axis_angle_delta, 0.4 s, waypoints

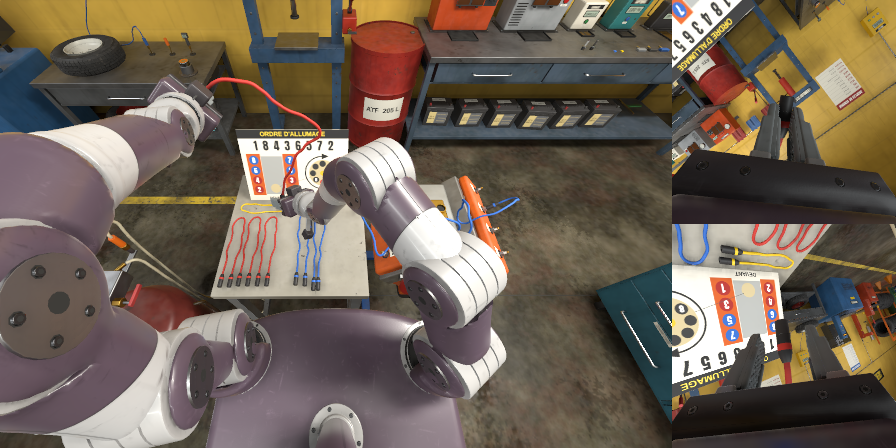R 500 166 1126, 57 60 -56, -61 77 19, 50. L 500 273 1453, 93 17 -32, 13 66 74, 14. Base. Head 0 57. Camera 12 2 1743, 54 0 -84, 0 -100 0

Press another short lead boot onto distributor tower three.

right position: 0.0 0.0 -0.1; rotation: 0.42 -0.90 -0.13 0.1; gripper: 1.0
left position: -0.1 0.0 0.0; rotation: -0.59 0.80 0.14 0.5; gripper: 0.0
base: 0.0 0.0 0.0
